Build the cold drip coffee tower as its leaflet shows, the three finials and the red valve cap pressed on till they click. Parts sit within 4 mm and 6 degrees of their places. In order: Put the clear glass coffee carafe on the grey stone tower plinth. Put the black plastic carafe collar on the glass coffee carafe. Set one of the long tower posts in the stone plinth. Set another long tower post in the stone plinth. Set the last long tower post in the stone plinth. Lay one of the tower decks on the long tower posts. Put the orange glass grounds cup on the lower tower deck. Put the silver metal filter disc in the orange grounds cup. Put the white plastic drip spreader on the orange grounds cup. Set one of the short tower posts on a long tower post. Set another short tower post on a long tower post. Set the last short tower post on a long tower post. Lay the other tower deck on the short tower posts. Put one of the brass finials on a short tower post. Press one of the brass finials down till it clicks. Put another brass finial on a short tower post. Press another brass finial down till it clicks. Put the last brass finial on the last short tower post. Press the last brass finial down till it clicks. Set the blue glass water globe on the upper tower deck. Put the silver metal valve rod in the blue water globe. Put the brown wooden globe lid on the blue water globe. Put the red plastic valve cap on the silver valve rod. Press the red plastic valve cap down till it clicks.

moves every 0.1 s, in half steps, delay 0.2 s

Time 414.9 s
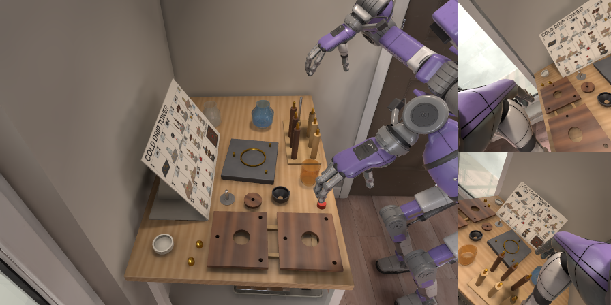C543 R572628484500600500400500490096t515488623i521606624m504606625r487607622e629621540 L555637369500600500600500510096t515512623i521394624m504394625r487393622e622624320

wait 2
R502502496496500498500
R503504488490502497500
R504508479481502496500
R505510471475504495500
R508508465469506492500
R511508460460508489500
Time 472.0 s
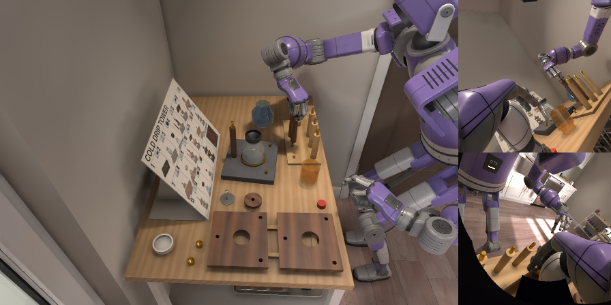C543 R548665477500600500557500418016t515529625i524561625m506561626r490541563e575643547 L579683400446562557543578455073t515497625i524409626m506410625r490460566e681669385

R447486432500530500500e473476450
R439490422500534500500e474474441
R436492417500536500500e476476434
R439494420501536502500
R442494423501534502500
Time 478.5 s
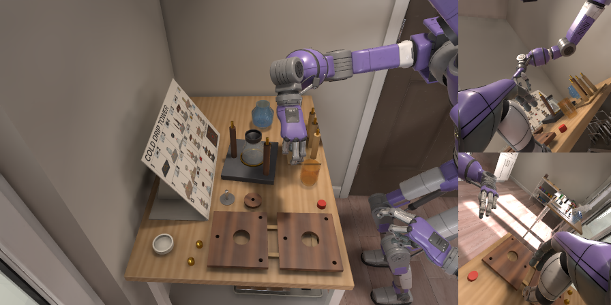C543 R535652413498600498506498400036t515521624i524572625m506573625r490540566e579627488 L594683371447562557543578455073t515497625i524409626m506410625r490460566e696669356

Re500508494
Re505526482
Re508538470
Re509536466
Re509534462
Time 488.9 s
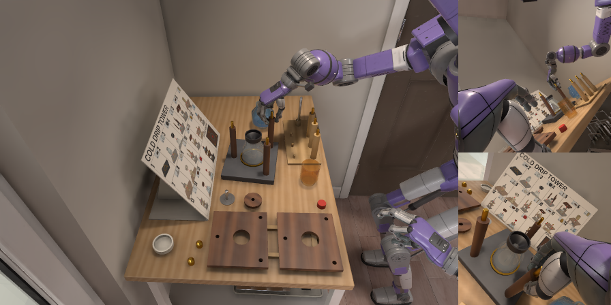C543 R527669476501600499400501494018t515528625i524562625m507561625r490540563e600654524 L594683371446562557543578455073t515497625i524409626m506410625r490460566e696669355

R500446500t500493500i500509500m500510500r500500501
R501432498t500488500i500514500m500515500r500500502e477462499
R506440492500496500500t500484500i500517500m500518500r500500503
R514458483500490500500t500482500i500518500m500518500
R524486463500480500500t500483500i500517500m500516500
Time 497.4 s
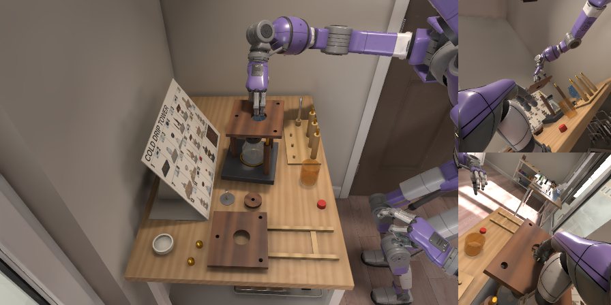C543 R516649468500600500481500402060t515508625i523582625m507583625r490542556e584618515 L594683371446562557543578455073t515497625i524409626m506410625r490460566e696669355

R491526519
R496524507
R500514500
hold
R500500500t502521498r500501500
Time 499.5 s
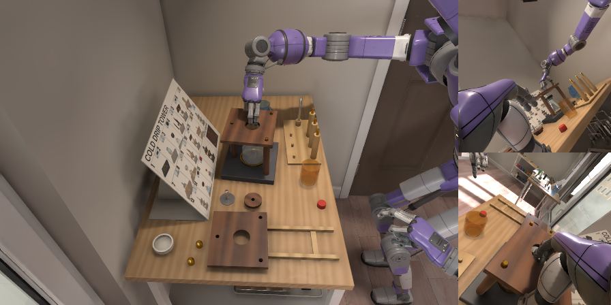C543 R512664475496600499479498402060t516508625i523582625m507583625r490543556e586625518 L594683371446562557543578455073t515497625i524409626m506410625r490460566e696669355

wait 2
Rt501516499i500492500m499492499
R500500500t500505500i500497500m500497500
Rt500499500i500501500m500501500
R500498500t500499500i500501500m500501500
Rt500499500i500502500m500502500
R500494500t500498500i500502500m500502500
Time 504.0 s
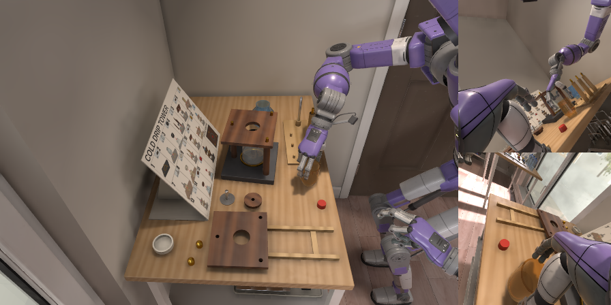C543 R556689435500600500437500422075t515502624i524592625m506592626r490540566e594641526 L594683371446562557543578455073t515497625i524409626m506410625r490460566e696669355

hold
Rt500505500i500494500m500495500
Rt500505500i500494500m500495500
Rt500505500i500495500m500495500
Rt500505500i500495500m500495500
Rt500499500i500499500m500495500
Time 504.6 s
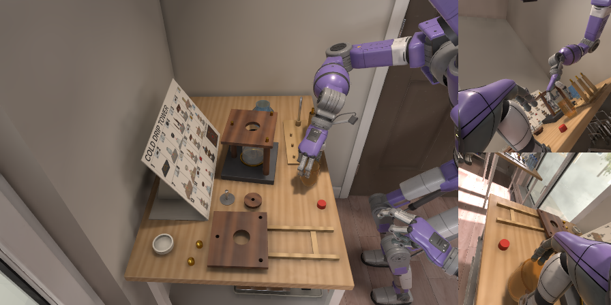C543 R556689435500600500437500422060t515509624i524584625m506586626r490540566e594641526 L594683371446562557543578455073t515497625i524409626m506410625r490460566e696669355

Rm500495500
Rt500504500i500498500m500499499
Rt500510500i500496500m500498499r500500498
Rt500512499m500498499r500500497
Rt500510499i500496499m500496499
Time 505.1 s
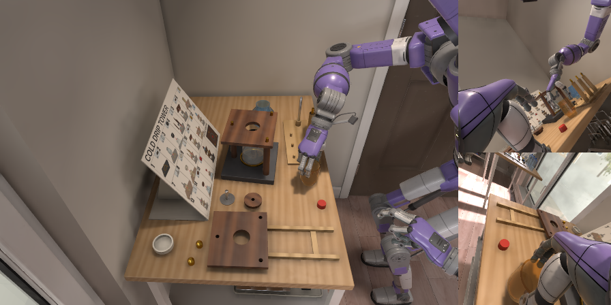C543 R556689435500600500437500422056t515509624i524581625m506580626r490540566e594641526 L594683371446562557543578455073t515497625i524409626m506410625r490460566e696669355

Ri499495499r500500497
R500498500i499495500r500500497
R500484500
R499464498r500501497
R499444498
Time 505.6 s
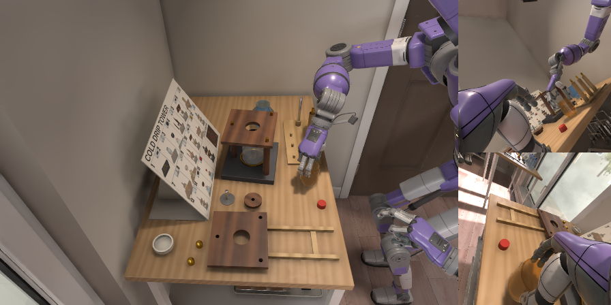C543 R556689435500600500437500422054t515512624i524581625m506581625r490540562e594641526 L594683371446562557543578455073t515497625i524409626m506410625r490460566e696669355

R500430500
R495416504r500501498
R489410505500502500500
R480410510500504500500e490446501
R470410517500506500500r500501498e492446502
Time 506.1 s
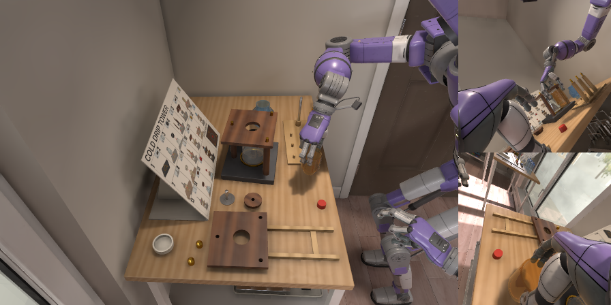C543 R555673435500600500437500423054t515512624i524581626m506581625r490542558e592633526 L594683371446562557543578455073t515497625i524409626m506410625r490460566e696669355

R459418525499508498500e494454500
R450422528499508498500e496458499
R443428532500510500500
R438432536501512502500
R432446539500514500500
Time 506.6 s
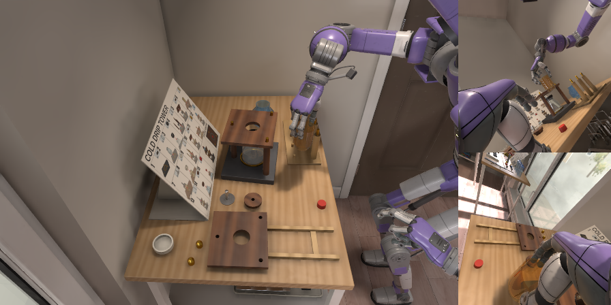C543 R546650441500600500432500426054t515512624i524581626m506581625r490543555e590620526 L594683371446562557543578455073t515497625i524409626m506410625r490460566e696669355

R429458540500514500500
R423478544500514500500
R420492545501516502500
R423504544501516502500
R432510539501512502500e491492484
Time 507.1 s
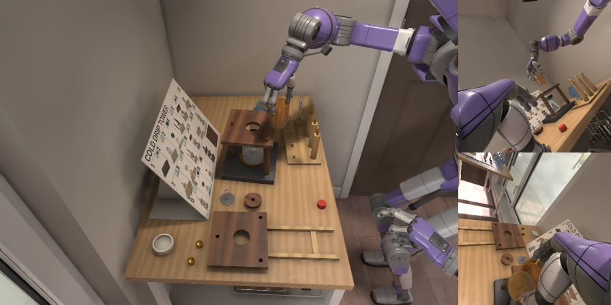C543 R527637451501600499424500435054t515512624i524581626m506581625r490543555e588613523 L594683371446562557543578455073t515497625i524409626m506410625r490460566e696669356

R449518530501510502500
R466520519501508502500
R483524507
R493524504
R499516502
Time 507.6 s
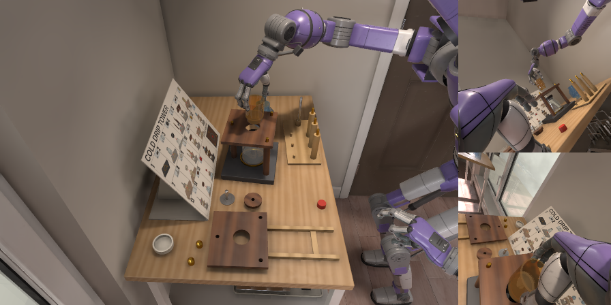C543 R511640461500600499417500444054t515512624i524581626m506581625r490543555e586613519 L594683371446562557543578455073t515497625i524409626m506410625r490460566e696670355

hold
hold
hold
R499504498
R499510498498500499500
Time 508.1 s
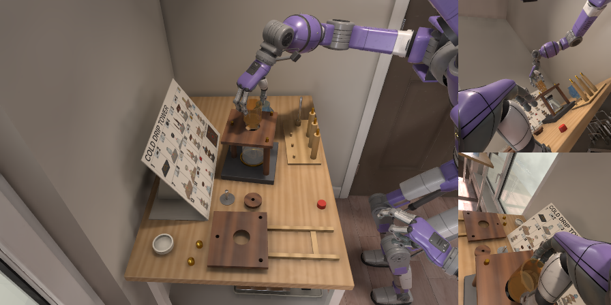C543 R510644461500600499417500444054t515512624i524581626m506581625r490543555e586615519 L594683371447562557543578455073t515497625i524409626m506410625r490460566e696669355

R499514498
R500516500t502509500m500496500
R502518499
R500518500
R500518500
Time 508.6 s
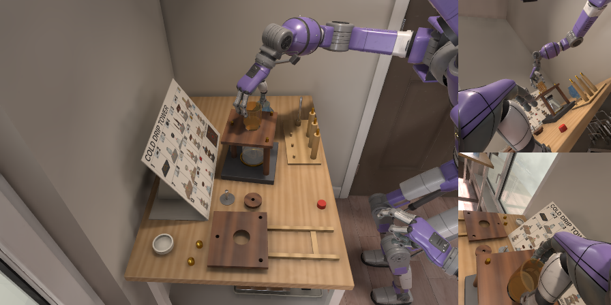C543 R510647461501600498417500444054t515512624i524581626m506581625r490543555e586617519 L594683371447562557543578455073t515497625i524409626m506410625r490460566e696669355

R500516500
Rt499509499
hold
R500502500
hold
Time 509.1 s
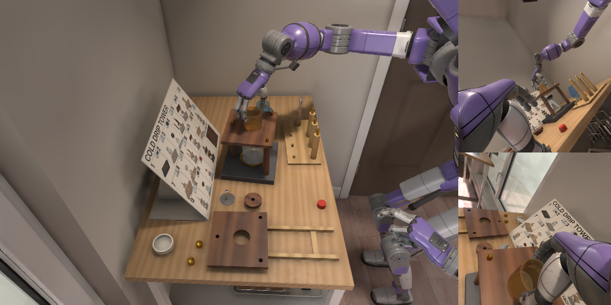C543 R510651461500600498417499444054t516512625i524581626m506581626r490543555e586619520 L594683371446562557543578455073t515497625i524409626m506410625r490460566e696669355

hold
Re498520492
Re495544483
Re495552476
Re496550474
Re496550468
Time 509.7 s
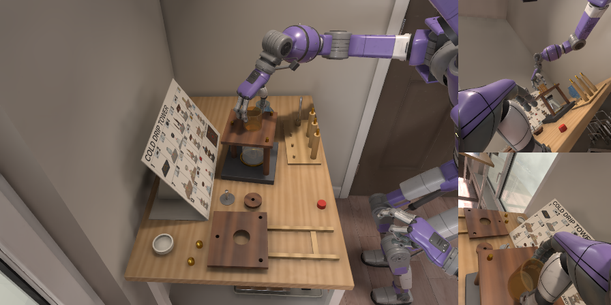C543 R510651461501600498417499444054t516512624i524581626m506581626r490543555e586624518 L594683371447562557543578455073t515497625i524409626m506410625r490460566e696669355

Re497550461
Re496544459
Re497540455
Re498536451
Re499532448
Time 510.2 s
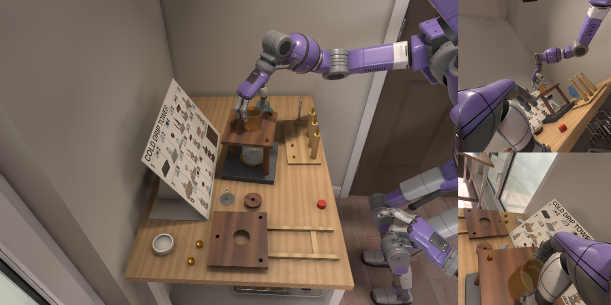C543 R510651461500600498417499444054t516512624i524581626m506581626r490543555e585637509 L594683371447562557543578455073t515497625i524409626m506410625r490460566e696669355

Re498528446
Re500522444
Re500516446
hold
hold
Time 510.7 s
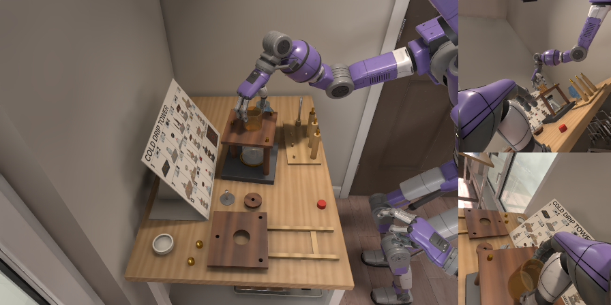C543 R510651461501600498417499444054t516512624i524581626m506581626r490543555e585646495 L594683371446562557543578455073t515497625i524409626m506410625r490460566e696669355

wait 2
Rt499505500i500497500m500498500
R500500500t500501500i500499500m500499500
R500498500t500499500i500501500m500501500e498496513
R500494500t500498500i500502500m500502500e497492518
R500482500t500498500i500502500m500503500e495482518
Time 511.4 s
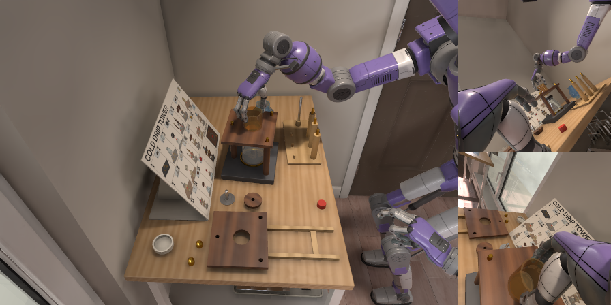C543 R510651461501600498417500444055t516511625i524582626m506582626r490543555e585647491 L594683371446562557543578455073t515497625i524409626m506410625r490460566e696669355

R500468500t500497500i500503500m500503500e492472521
R505454503t500493500i500507500m500508500r500499503e492466530
R514448512497498503500t500492500i500508500m500508500r500497506e496468541
R536456531494496508500r500498508e512496559
R556472548491494511500t499497500r500499506e528530565
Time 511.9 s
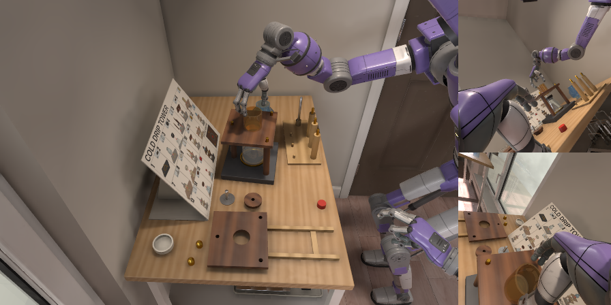C543 R511643461500600498417499444067t516506625i524588626m506588626r490542557e583641497 L594683371446562557543578455073t515497625i524409626m506410625r490460566e696670355

R572482560488494514500r500500504
R580486566484492515500r500500503
R584492571484492515500
R585498573486492517500
R582508569486492515500
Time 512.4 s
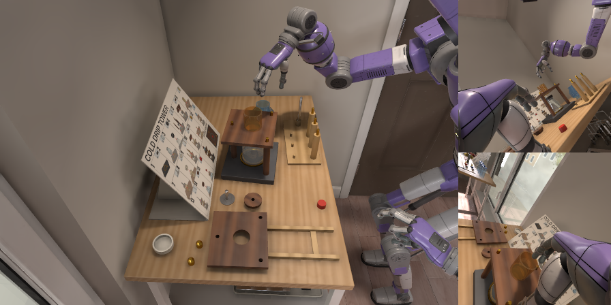C543 R528636476487598487422482441076t515501625i524592626m506592626r490540565e592649514 L594683371447562557543578455073t515497625i524409626m506410625r490460566e696669355

R579516568486490515500
R578524566486492515500
R579532568488492514500e590562521
R574542565488492514500e592562506
R574550563488492514500e595560496
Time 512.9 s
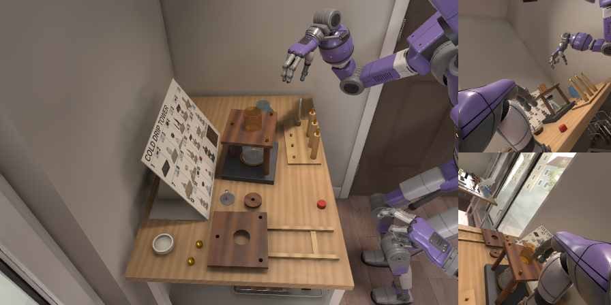C543 R550639494473592473431462439076t515501625i524592626m506592626r490540566e613665528 L594683371447562557543578455073t515497625i524409626m506410625r490460566e696669355

R574554563488492514500e593556484
R571552562487494512500e585546476
R563550556489494512500
R554544546492494509500e570522489
R540532534493496506500e562508504
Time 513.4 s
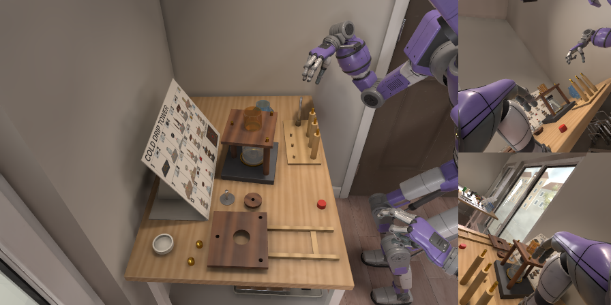C543 R569652510462584460441445440076t515501625i524592626m506592626r490540566e638681526 L594683371446562557543578455073t515497625i524409626m506410625r490460566e696669355

R526522525495498504500e543504504
R514512512
R503504503500500500500
hold
hold
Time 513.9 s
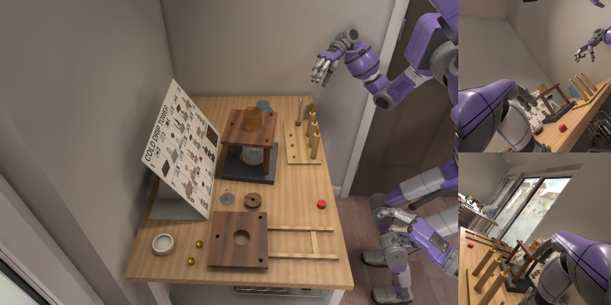C543 R577658516459580456446440441076t515501625i524592626m506592626r490540566e651684524 L594683371446562557543578455073t515497625i524409626m506410625r490460566e696669355

B501500500
B507502500
B518505500
B531509500
B543512500
B552515500
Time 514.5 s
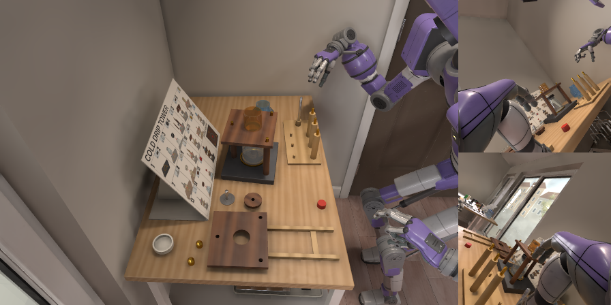C543 R572658516459580456446440441076t515501625i524592626m506592626r490540566e647684524 L589683370446562557543578455073t515497625i524409626m506410625r490460566e692669355

R496502499 B556516500
B559517500
B558516500
B554515500
B547514500
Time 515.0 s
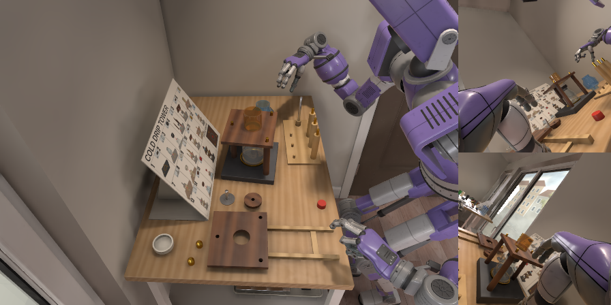C543 R541658509459580456446440441076t515501625i524592626m506592626r490540566e619684518 L559683364446562557543578455073t515497625i524409626m506410625r490460566e664669349

B537511500
B526507500
B513503500
hold
hold
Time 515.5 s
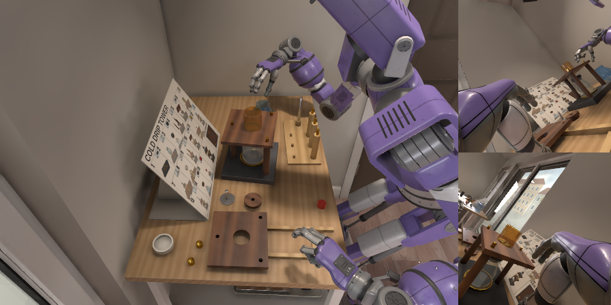C543 R519658505460580456446440441076t515501625i524592626m506592626r490540566e594684513 L537684359447562557543578455073t515497625i524409626m506410625r490460566e640669344

hold
hold
hold
hold
L499500502i500499500
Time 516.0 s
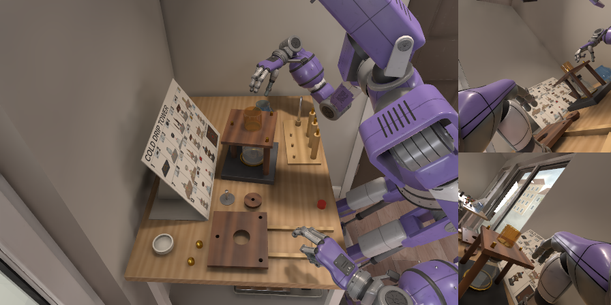C543 R520658505459580456446440441076t515501625i524592626m506592626r490540566e594684513 L537683359447562557543578455073t515497625i524409626m506410625r490460566e639669344

L489498512497500497500t500495500i500505500m500506500
L478496525491498492500t500489500i500510500m500512500
L466496540488498487500t500489500i500510500m500512500
L455494553485496484500t500490500i500511500m500512500
L444492565482496481500t500490500i500512500m500512500
L438490573478496477500t500491500i500513500m500510500
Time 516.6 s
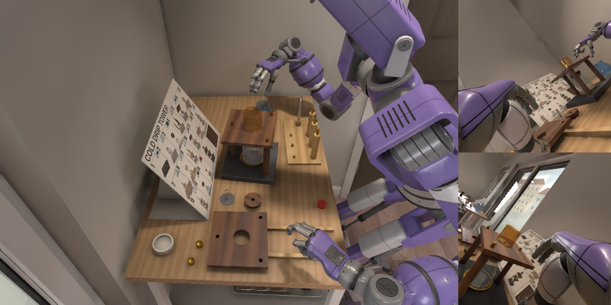C543 R520658505459580456446440441076t515501625i524592626m506592626r490540566e594684513 L533683365450568553548573451054t515488625i524418626m506420626r490460566e637668340

L437488575478496477500t500490500i500507500
L439488575481496479500t500500499i499503499e374488429
L442488572482496481500t499500500i500502500m500501500e366520472
L441490568480494483500t499500500i500501500
L441492562480494483500t500494499i500503499m500502499r500500499
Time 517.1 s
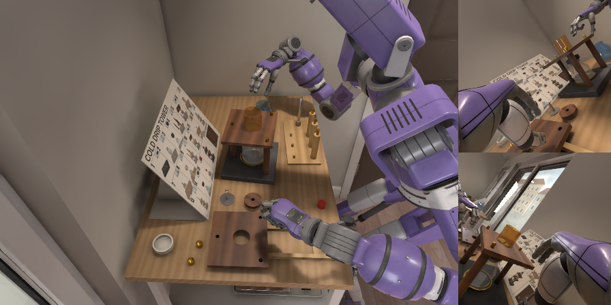C543 R520658505459580456446440441076t515501625i524592626m506592626r490540566e594684513 L519682381463585539561553441029t515476625i524432626m506433626r490460566e614662318

L441492562482494481500t500498500i500501500m500501500r500501500e356552556
L441492566481494479500t500498500i500501500m500501500r500501500e356546575
L437490574479496479500t500496500i500502500m500502500r500500499e349526587
L437490573479496479500t500499500i500501500m500500499r500499500
L440492570481496479500t500499500i500499500m500499500
